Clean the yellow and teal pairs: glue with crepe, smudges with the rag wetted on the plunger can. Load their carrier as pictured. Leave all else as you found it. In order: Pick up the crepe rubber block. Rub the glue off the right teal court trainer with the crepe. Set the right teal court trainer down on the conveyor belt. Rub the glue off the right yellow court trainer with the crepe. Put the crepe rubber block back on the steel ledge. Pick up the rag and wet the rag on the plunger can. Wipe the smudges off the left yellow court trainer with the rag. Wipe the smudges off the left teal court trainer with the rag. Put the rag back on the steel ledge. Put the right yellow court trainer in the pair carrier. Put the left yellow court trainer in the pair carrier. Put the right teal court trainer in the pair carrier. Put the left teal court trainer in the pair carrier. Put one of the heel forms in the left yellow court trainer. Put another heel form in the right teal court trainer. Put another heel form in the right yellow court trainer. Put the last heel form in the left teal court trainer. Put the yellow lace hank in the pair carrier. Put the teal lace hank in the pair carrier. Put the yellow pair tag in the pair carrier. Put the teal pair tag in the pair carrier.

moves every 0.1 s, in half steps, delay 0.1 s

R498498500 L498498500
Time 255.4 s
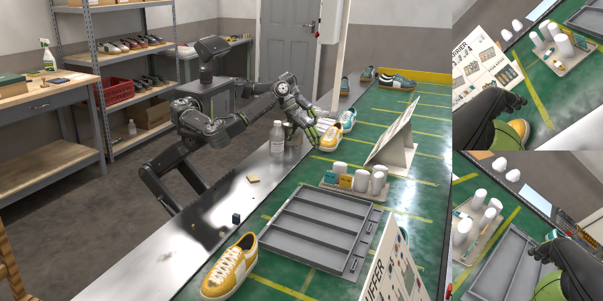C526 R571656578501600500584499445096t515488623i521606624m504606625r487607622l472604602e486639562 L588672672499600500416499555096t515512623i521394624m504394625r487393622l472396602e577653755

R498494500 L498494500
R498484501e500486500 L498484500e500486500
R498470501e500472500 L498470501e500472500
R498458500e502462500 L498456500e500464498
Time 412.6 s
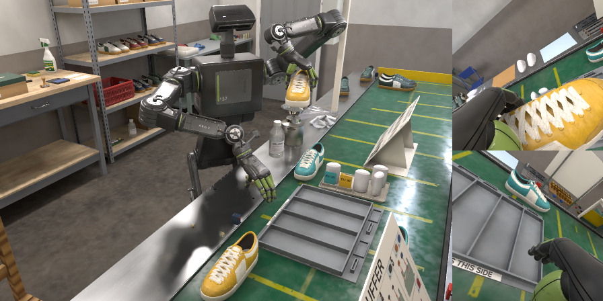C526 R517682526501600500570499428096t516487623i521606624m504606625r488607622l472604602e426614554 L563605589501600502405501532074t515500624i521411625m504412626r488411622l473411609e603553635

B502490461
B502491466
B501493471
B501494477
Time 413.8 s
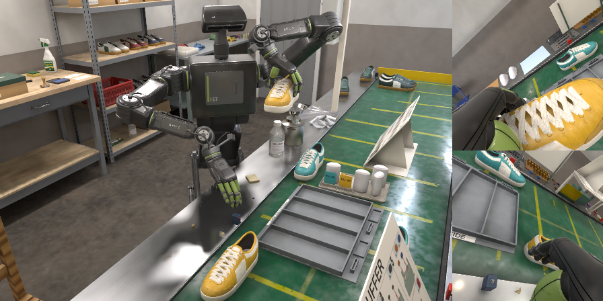C526 R495682522500600500559500419096t516487623i521606624m504606625r488607622l472604602e408614562 L548605578501600502411501545074t515500624i521411625m504412626r488411622l473411609e594553618

L509518488500492500500e496496501
L523542473500482500500e489490502
L537560458500474500500e488496489
L543570449500470500500e493514468
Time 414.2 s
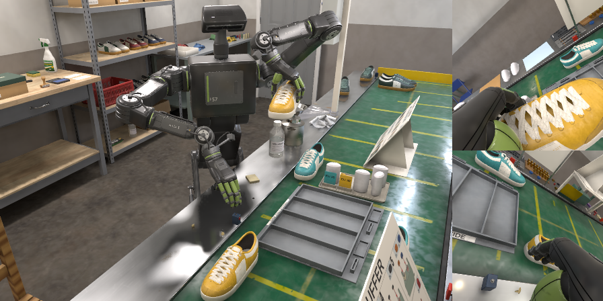C526 R494682522500600500559499419096t516487623i521606624m504606625r488607622l472604602e408614562 L553614572501600502406500534074t515500624i521411625m504412626r488411622l473411609e593552618

L544578447500468500500e499532452
L544580445498468500500e498540448
L546580445498466500500e498542450
L546578447500466500500e501552447
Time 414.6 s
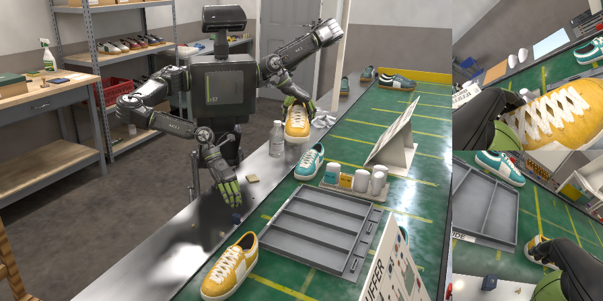C526 R495682522500600500559500419096t516487623i521606624m504606625r488607622l472604602e408614562 L563632560501600503401500511074t515500624i521411625m504412626r488411622l473411609e593559607

L543578449500464500500e499558446
L541578450498464500500
L538574454498464500500
L535566457498464500500
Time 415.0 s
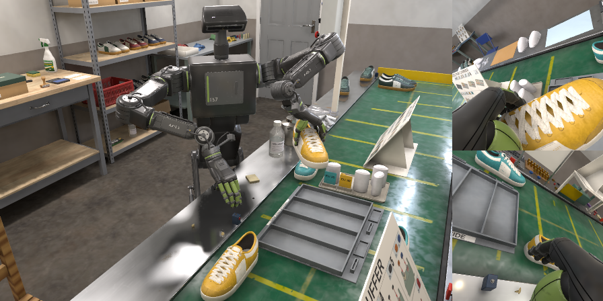C526 R495682522500600500559500419096t516487623i521606624m504606625r488607622l472604602e408614562 L572649549500600504401500484074t515500624i521411625m504412626r488411622l473411609e592571597

L531560464500462500500
L526556469500462500500
L521550474498464500500
L517544479498464500500
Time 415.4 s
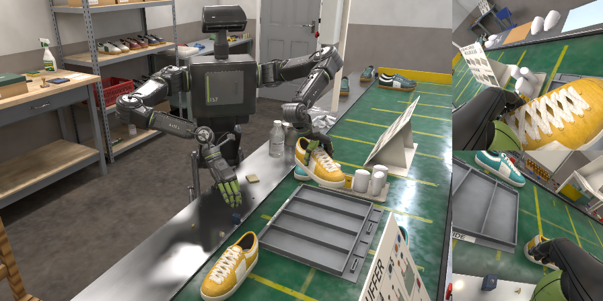C526 R495682522500600500559500419096t516487623i521606624m504606625r488607622l472604602e408614562 L578663542499600504410501457074t515500624i521411625m504412626r488411622l473411609e589582589

L514538485500464502500e481536475
L513534491500464502500
L510530492498464500500
L508530494500464500500
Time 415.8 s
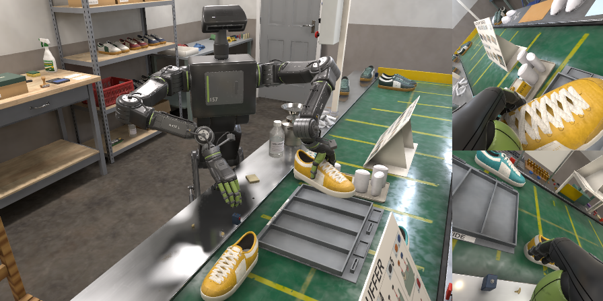C526 R494682522500600500559500419096t516487623i521606624m504606625r488607622l472604602e408614562 L581671539498600504425500434074t515500624i521411625m504412626r488411622l473411609e586590584

L506528493500464500500
L506526493500466500500
L505520495498472500500
L504514499498480501500
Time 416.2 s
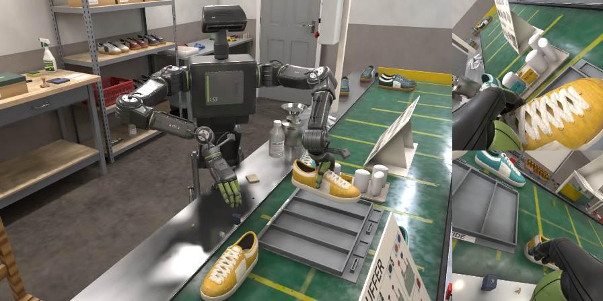C526 R495682522500600500559500419096t516487623i521606624m504606625r488607622l472604602e408614562 L583678537497600503444501417074t515500624i521411625m504412626r488411622l473411609e583598581

L502506500500490502500
L501498502500496500500
hold
hold
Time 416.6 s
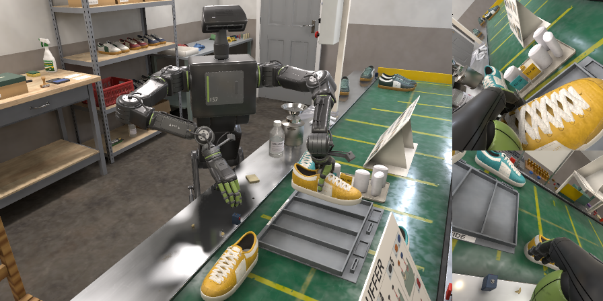C526 R495682522500600500559500419096t516487623i521606624m504606625r488607622l472604602e408614562 L583679537496600503448500415074t515500624i521411625m504412626r488411622l473411609e583599581

L500522502
L502552500499502498500
L501576502
L500584500t501453493i499526498m501513498l501502501
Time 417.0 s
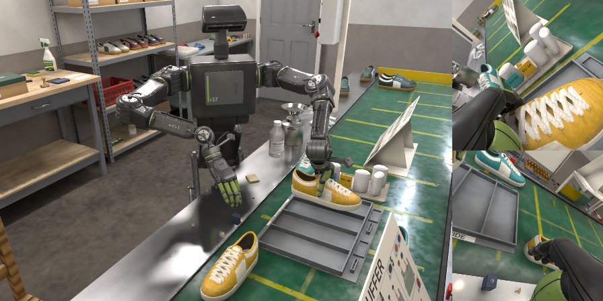C526 R494682522500600500559500419096t516487623i521606624m504606625r488607622l472604602e408614562 L584689536497600503447501415074t515500624i521411625m504412626r488411622l473411609e581606580

L500576502
L499558504
L497538503
L498522501
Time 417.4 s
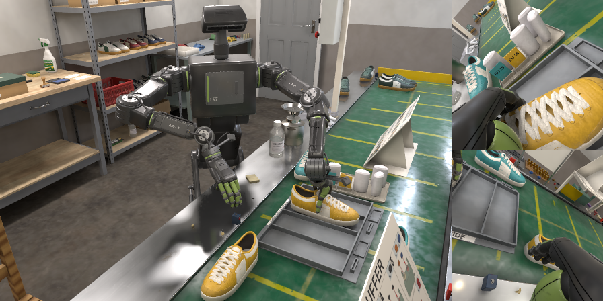C526 R495682522500600500559500419096t516487623i521606624m504606625r488607622l472604602e408614562 L584703537497600503447501415074t515500624i520411625m504412626r488411622l473412610e577617579

L500508502
hold
hold
hold
L500496502
